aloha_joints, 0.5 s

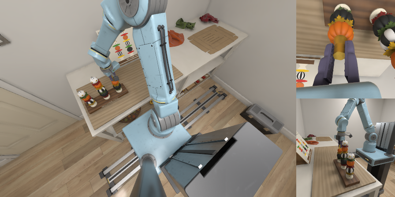R joints 14 25 35 120 -34 48 3, 465 97 188, 0 0 -100, -32 95 0, 18. Torso joints 553. Camera -8 148 701, 37 -27 -89, -58 -81 0
[0.247, 0.433, 0.603, 2.092, -0.586, 0.835, 0.054, 0.24, 0.553]

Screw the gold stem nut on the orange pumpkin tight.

[0.240, 0.435, 0.605, 2.092, -0.583, 0.838, 0.059, 0.45, 0.553]
